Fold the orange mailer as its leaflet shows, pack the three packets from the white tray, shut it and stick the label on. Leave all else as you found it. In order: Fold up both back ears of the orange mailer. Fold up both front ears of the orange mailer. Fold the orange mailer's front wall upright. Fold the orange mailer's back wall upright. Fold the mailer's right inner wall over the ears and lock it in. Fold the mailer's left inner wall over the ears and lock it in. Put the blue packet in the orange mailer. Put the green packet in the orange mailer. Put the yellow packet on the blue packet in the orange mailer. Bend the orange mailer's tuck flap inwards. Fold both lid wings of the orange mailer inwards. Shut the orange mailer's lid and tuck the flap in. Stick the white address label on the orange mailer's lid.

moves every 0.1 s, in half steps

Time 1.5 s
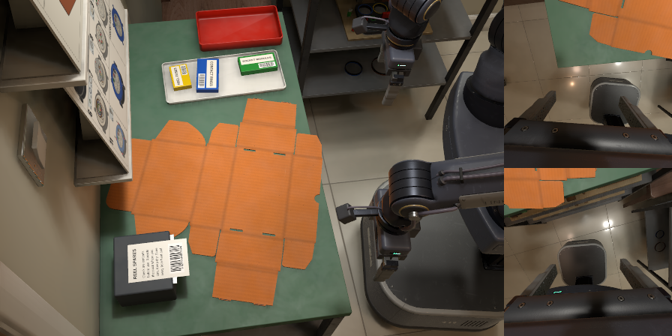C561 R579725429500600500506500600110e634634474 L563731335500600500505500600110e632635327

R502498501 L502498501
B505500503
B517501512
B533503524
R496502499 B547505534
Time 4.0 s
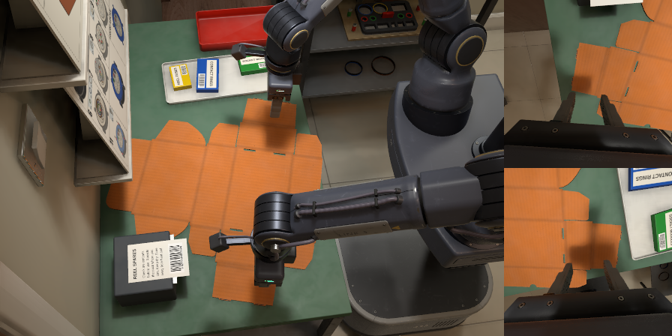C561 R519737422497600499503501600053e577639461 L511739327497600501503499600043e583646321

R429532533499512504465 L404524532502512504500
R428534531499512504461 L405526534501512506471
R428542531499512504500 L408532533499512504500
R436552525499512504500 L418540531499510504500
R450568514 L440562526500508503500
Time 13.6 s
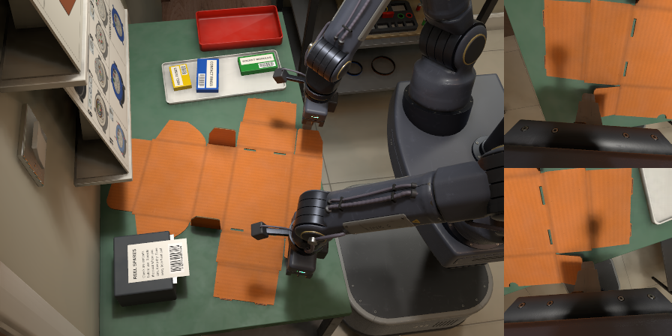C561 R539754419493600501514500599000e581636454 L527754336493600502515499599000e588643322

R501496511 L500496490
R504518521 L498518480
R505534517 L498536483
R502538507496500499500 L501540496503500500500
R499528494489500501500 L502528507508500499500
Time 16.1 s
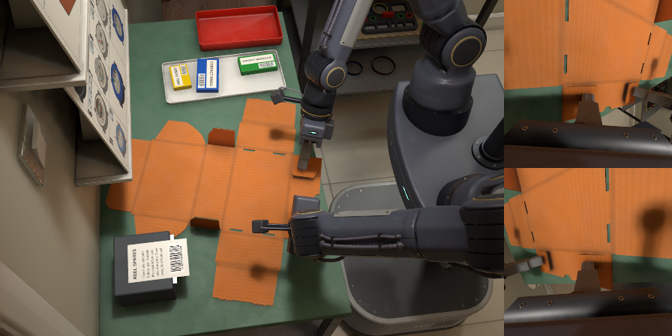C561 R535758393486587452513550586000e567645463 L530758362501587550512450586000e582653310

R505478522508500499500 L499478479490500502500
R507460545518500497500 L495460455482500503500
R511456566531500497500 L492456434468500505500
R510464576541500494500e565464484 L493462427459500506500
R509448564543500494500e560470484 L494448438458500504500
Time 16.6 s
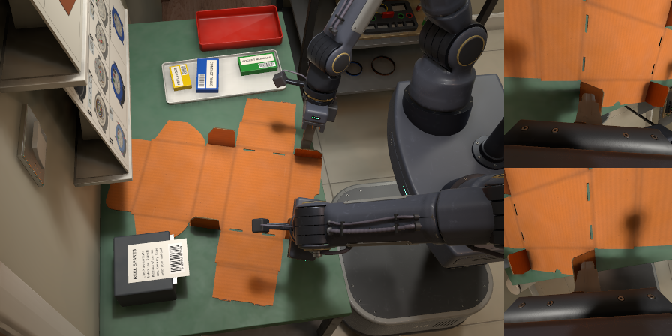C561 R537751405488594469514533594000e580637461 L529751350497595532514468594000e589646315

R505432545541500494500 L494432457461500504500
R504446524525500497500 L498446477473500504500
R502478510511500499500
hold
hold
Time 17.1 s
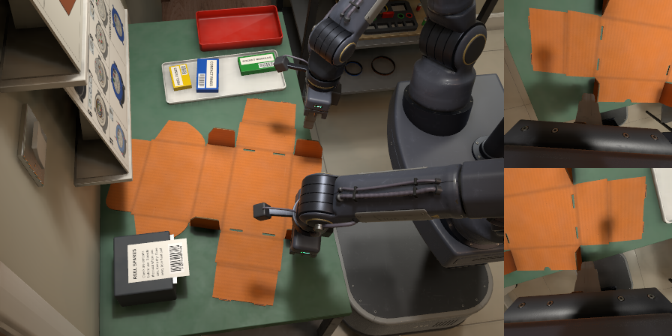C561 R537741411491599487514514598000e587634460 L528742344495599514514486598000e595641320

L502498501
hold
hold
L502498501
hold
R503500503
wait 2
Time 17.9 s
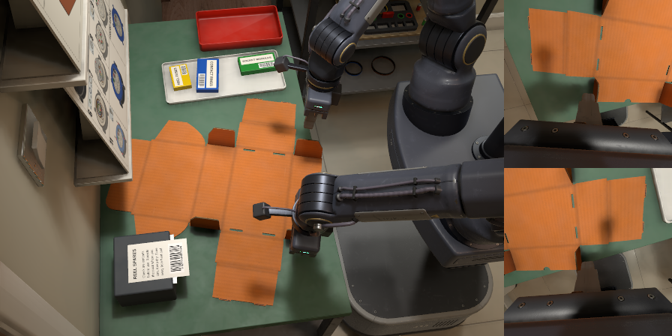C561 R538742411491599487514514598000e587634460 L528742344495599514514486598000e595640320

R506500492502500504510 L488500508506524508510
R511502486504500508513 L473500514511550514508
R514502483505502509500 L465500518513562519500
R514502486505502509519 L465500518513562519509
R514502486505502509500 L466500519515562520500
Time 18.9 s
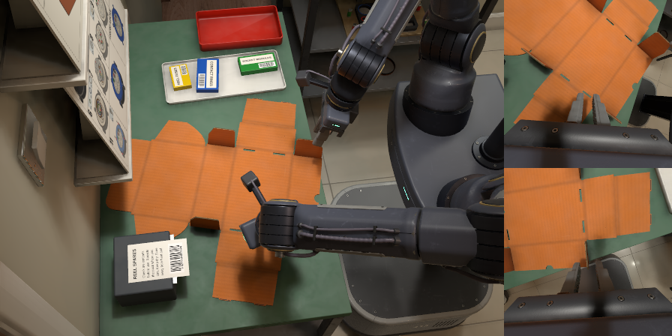C561 R542744404478597494515509598025e591632452 L513742352496591542590485540015e583654308

R496528499 L468500520515562520500
R496528499 L468504520515560517500
R496528499 L460516530513556516500
R494528501500500500497 L453532539511546514500
R494524501 L461564538507528511500
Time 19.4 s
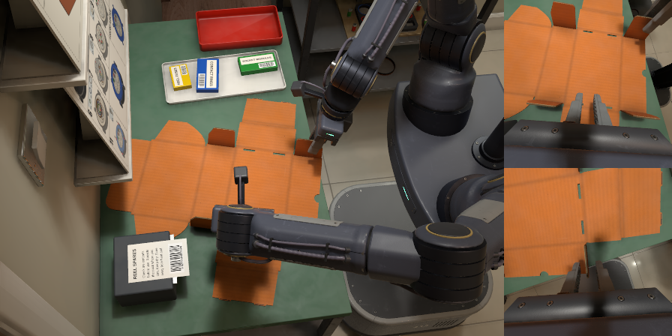C561 R541752404479598494515509598025e586634446 L502747360508585552599499487018e569669306

R497520500500500503492 L477588525502510504503
R498516499 L491576514
R500512500500500500494 L499544504
R498510499 L500524500
R500510500500500500488 L503522500
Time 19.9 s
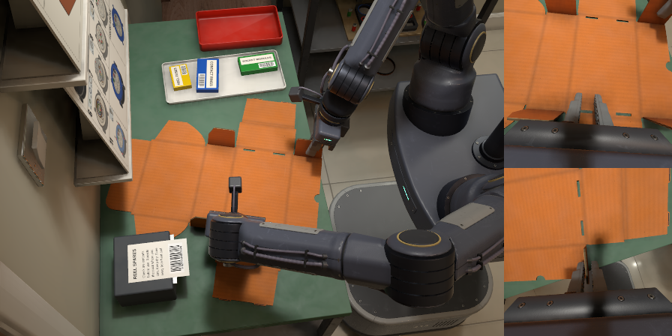C561 R540756403478597495515509599005e583635442 L500760362508585553599500485021e563678307

R497508500 L502524501
hold
hold
R499504504500500497500
R496502505500500484500
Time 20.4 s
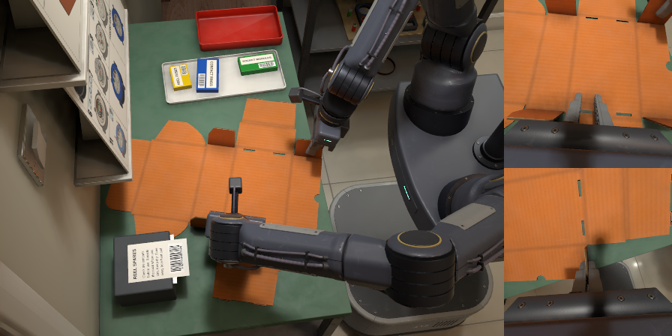C561 R540756403479598494515509598002e582636442 L500760362508584553599500485021e562679307

R493498505497500469500
R491494505496500461500
R491494505496500458500
R491496505494500457500
R492496504494500457500
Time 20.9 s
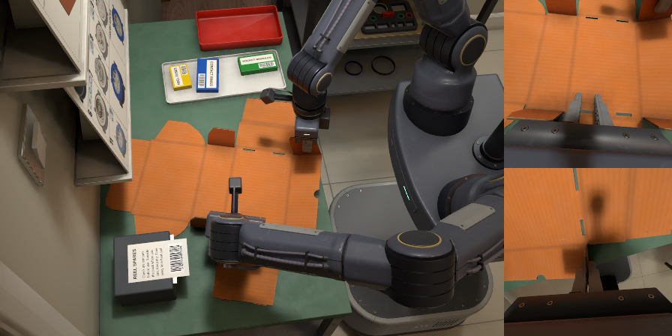C561 R538753404512599489517509598002e571642452 L500760362508584553599500486021e562679307

R489498504494500457500
R489498504496500458500
R489500504496500458500
R489500504496500458500
R489502504496500458500
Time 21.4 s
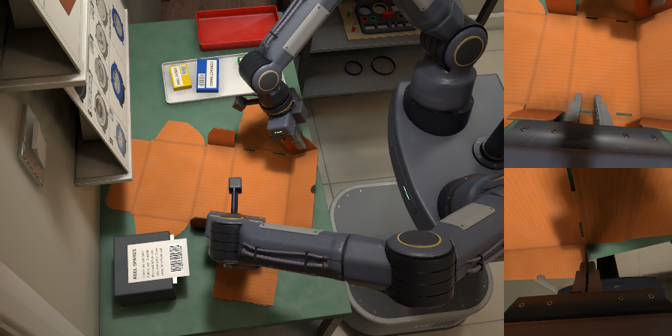C561 R534751404546587484520507598002e557653454 L500760362508584553599500486021e562679307

R489504504496500461500
R495506503496500473500
R500508503499500492500
R509510502503500513500
R513512500506500531500
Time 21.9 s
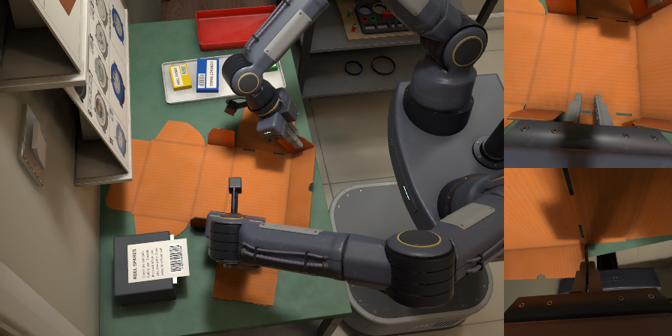C561 R533751404556581483521506598002e552658453 L500760362508584553599500486021e562679307

R516514500507500539500
R514514501506500536516
R509512502504500524500
hold
hold
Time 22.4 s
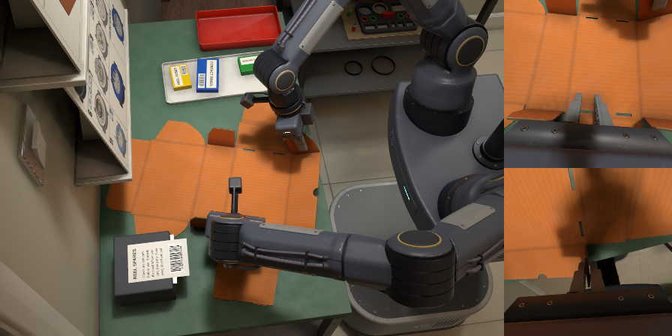C561 R536752404533593486519507598014e561649453 L500760362508584553599500486021e562679307

hold
hold
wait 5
R499500502
hold
hold
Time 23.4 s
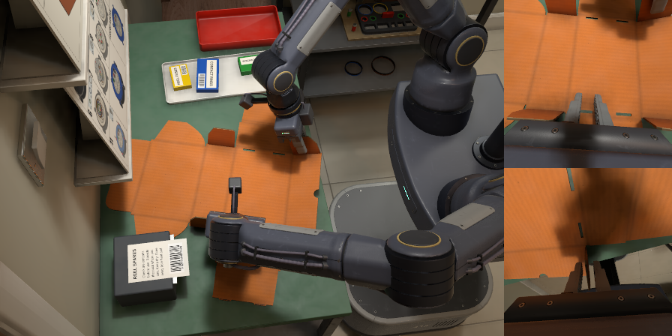C561 R536753404534593486519507598018e561649453 L500760362508584553599500486021e562679307

hold
R493456502501496511506
R486420504502490523515
R488420493501472527500
R495452481504452521520
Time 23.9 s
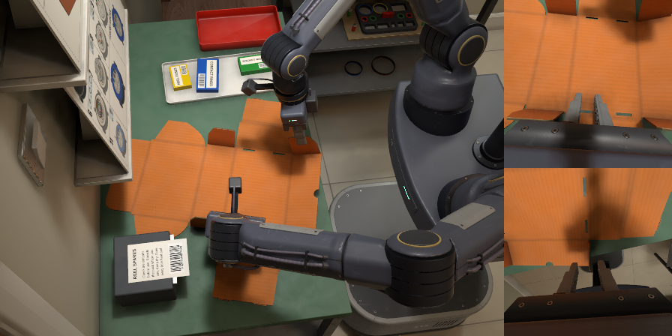C561 R534740404522597491505508600040e569643455 L500760362508584553599500486021e562679307

R497476469505438517500
R498486467504436514509
R499494466503438513500
R499494463501438511507
R500500462501438511500
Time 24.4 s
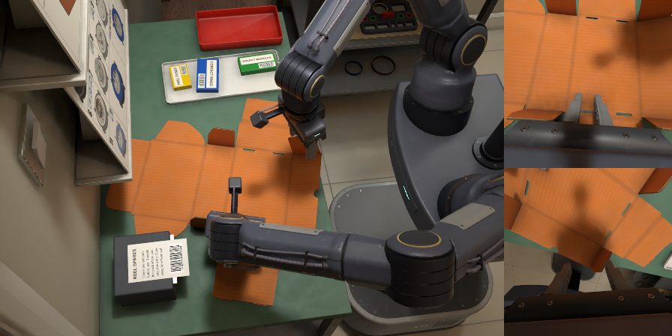C561 R533737395512599504451503587058e568643448 L500760362508584553599500486021e562679307

R501504457500438513506
R504514451498436512500
R504520444495436509506e479518475
R506524443494438508500
R507526441494438508506
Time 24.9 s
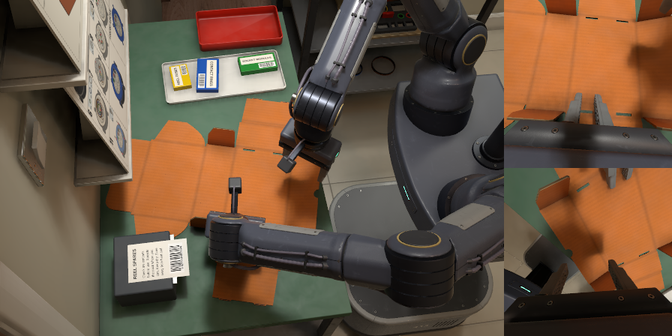C561 R534742381500600504412498547075e564647442 L500760362508584553599500486021e562679307

R508532442495438509500
R509542445495442509500
R505568465495462506500
R499588486497482503500
R489564501
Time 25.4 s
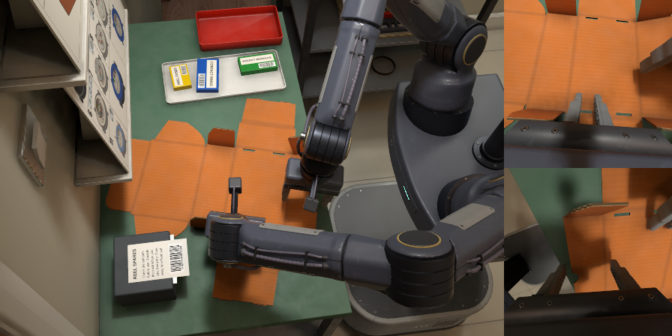C561 R534757371494600501401494514076e558654433 L500760362508584553599500486021e562679307

R482516503
R481484505
R482474503
R478470505
R475470505500502500491
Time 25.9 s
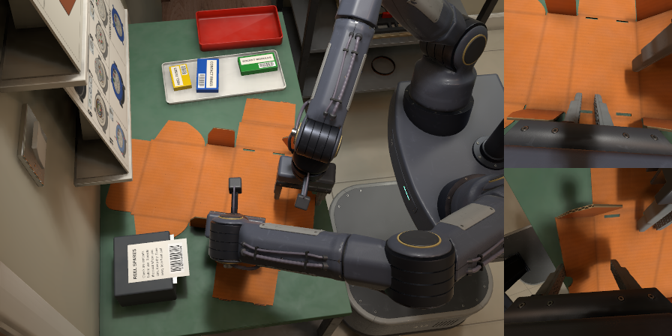C561 R530753372495600501401495514077e557654434 L500760362508584553599500486021e562679307

R472476506
R472486506499500502475
R473500504496500502500
R472512506492502501467
R478526505487502500500
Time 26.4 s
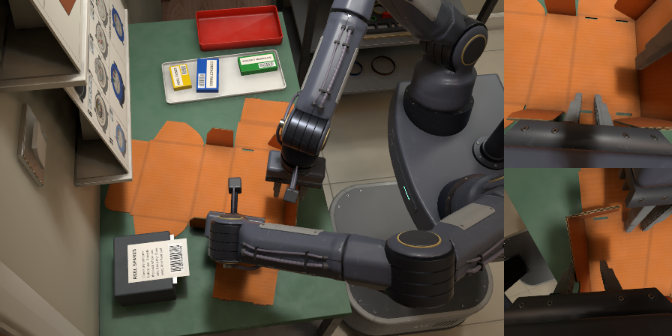C561 R525752373496600497401496514035e556655436 L499760362507584553599500486021e562679307

R483534505481500498481
R497536503480500496500
R505532504480500496494
R509520502
R507512501494500501483
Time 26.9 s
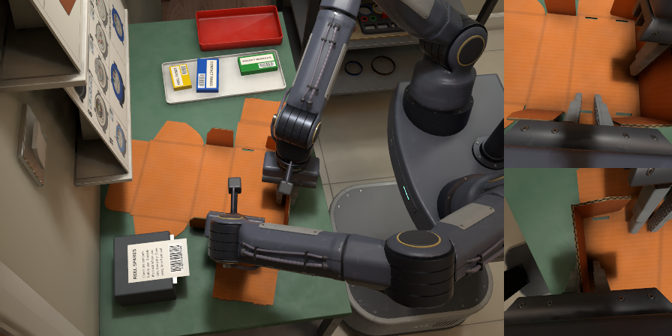C561 R525759373498599483401500514010e552658443 L499760362508584553599500486021e562679307

R508504499
R507502501
R507502501
hold
hold
hold
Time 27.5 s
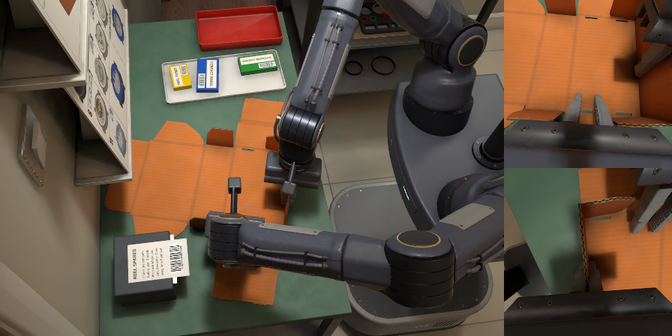C561 R525759373496598483401498514002e553657442 L499760362508584553599500486021e562679307

hold
R507500501 L504484501
R509498502 L504444501
R522498505 L503408503
R536498509 L506404499497500500514
R551500513 L514432493488496498500
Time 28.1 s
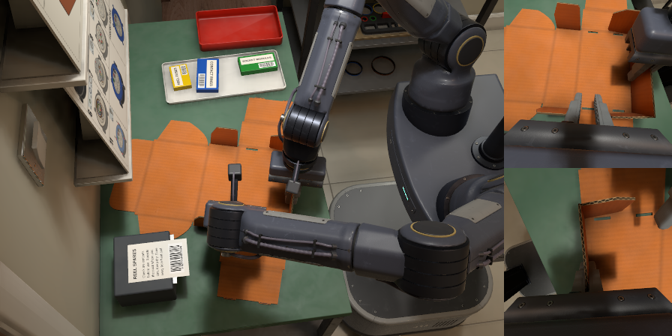C561 R529759373497598483401499514002e555656443 L500746362508585552599499486021e566671308

R560500515 L523466488480494496529
R568500514500498497500 L530486486473492496500e519464515
R568500512500496497500 L530488483473492496527e517464517
R558500508500490497500e506492508 L530488483473490496500e516464521
R542500503500482497500 L530490483473490496516
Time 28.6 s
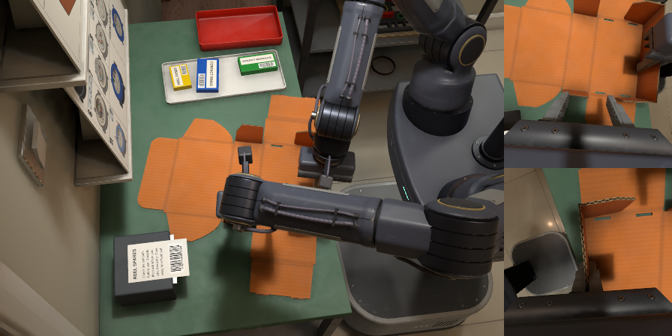C561 R544759376498598483401499511002e560650444 L506740358508594534600494494065e572661312

R524502499498478499500 L530490483471492494500
R514500496500478500500 L530488483471492494516
R505500494500482500500 L527488483473492496500
R501500496500488497500 L523490485473492496515
R500500497500494497500 L501502486480492496500
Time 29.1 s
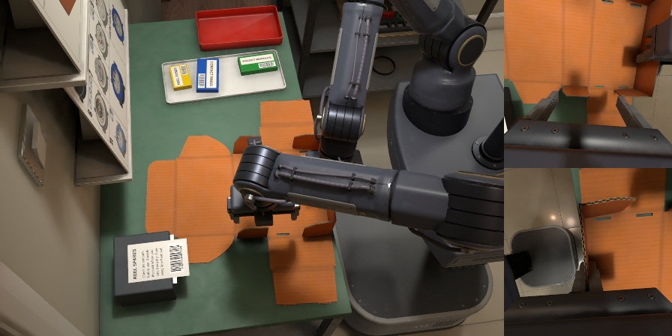C561 R547759375501598483400500495002e558651445 L512737353509599511599490503108e575653319

R501502498 L483512489485494496500
R503510500500498500500 L482512493
R503516500 L494504498497500500500
R503516503
hold
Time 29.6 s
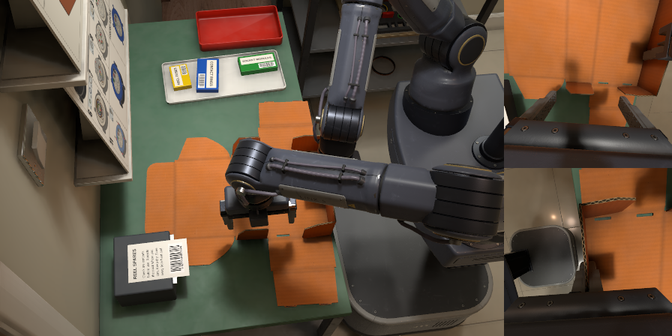C561 R547759375501598483400499494002e558652444 L510739352511599504599489506109e572655321

hold
hold
L499528502
L496556502500502500500
L500574503
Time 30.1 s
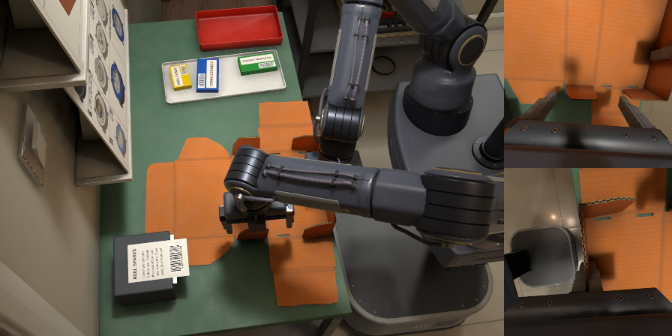C561 R547759375501598483400499494002e558652444 L509747352511599504599489506109e570657321

L507568504
L514546501
L516522500
L519506502
L524500502
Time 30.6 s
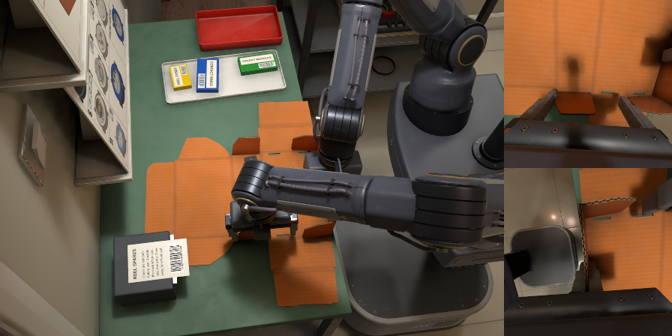C561 R547759375501598483400500494002e558652444 L512755352510599504599490506110e568659321

L526490503
R502516501 L529482503
L527478504
L530480504
L535482505499500494500
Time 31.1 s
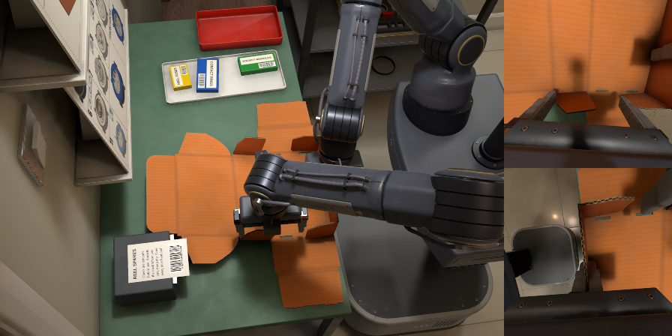C561 R548759375502598483400500492002e557652445 L516751352508600504600492506110e573655320

L539484503
L540486504
L546488504
L550492505
L553498505502500488494
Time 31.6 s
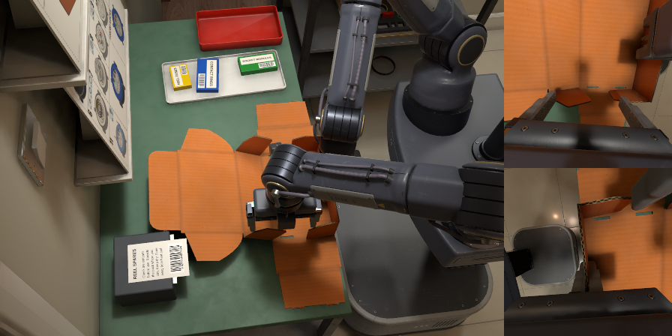C561 R548759375502598483400501492003e557652445 L521745353505600504600495506110e580649319

L552506506500500490500
L547514505501500493480
L542520503501500496500
L538526500501498496475
L530530501501498496500
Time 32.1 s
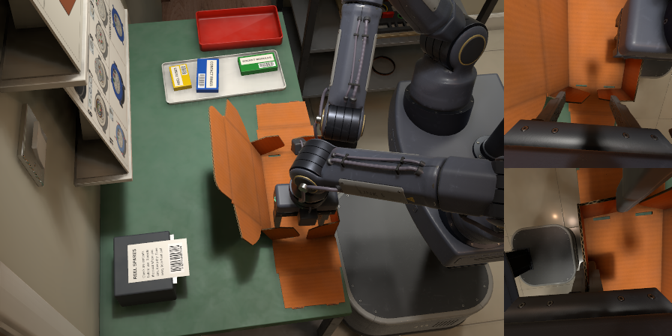C561 R548759375502598483400500492003e557652445 L530743353498600503600502506074e588645319

L523530501501498496481
L513528500502500494500
L507524498
hold
hold
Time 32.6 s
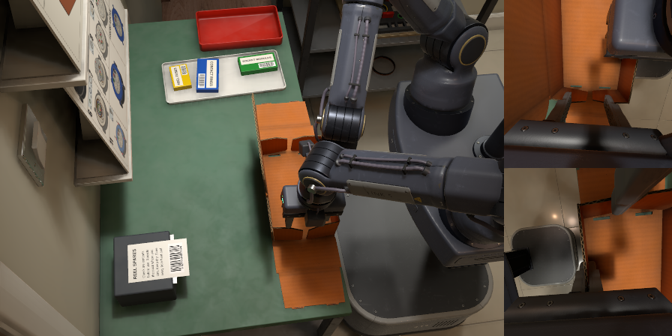C561 R548759375501598482400500492003e557652445 L532745354498600503600502506056e590644318

hold
L498512499501494493522
L498506499500490490540
L493500496501492486540
L485496493503496484540
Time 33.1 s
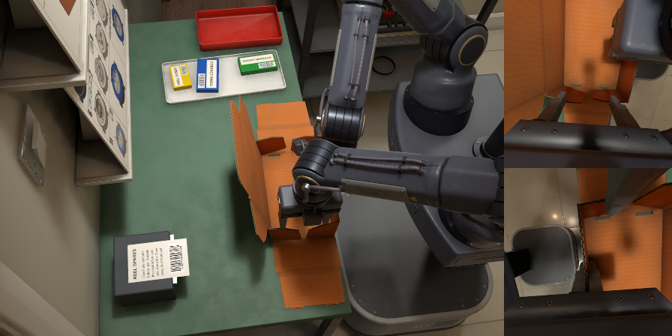C561 R548759375502598483400500492003e557652445 L531743353502600503599497511083e588644319

L475500490504500483533
L468504489503500484500
L460508488
L458508489
L474506491
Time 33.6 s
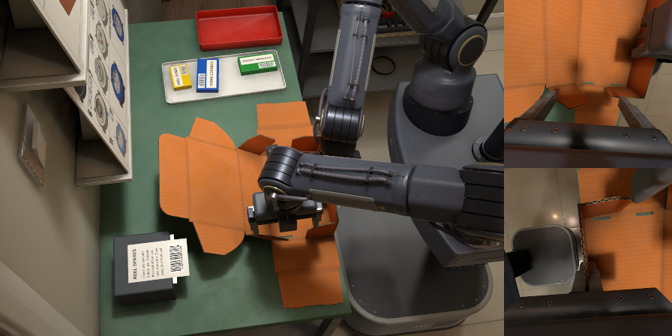C561 R548759375502598482400500492003e557652445 L521743351510599504599490511108e580650319

L493504496
L512510502
L524516502
L540516504
L553514507501500496494
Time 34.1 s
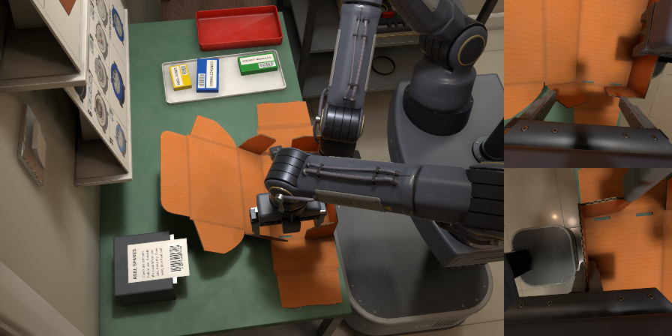C561 R548759375501598482400500493002e557652445 L524743350506600504599494511110e582648318

L555516509502500494500
L549520509501502496480
L541524507501502496500
L532526508503502497471
L522526505501500498500
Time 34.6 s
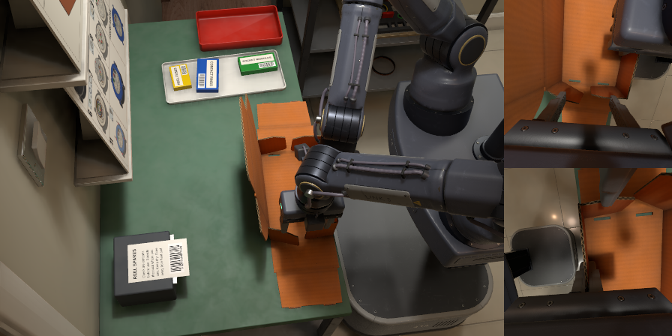C561 R548759375501598482400500493002e557652445 L533744351500600503599500511074e590644318

L515522504502500501483
L507520504
L503516503
L502516501
hold
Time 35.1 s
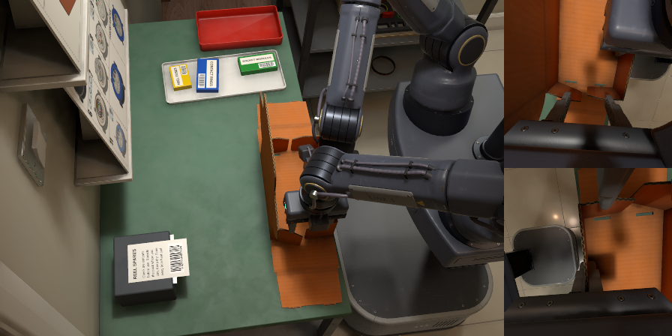C561 R547759375502598482400501492002e557653445 L534745352500600503599499511059e591643318

hold
R500508503500500503500
R503500503500498503515
hold
hold
R503498503
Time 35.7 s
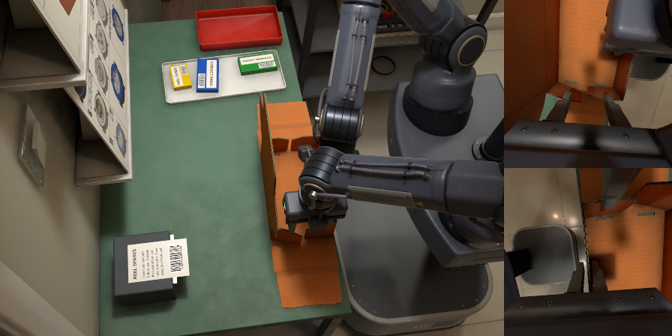C561 R548759375502598483400501492018e557653445 L534745352500600504599499511058e591643318

hold
hold
R500494503
R499456507
R499414514
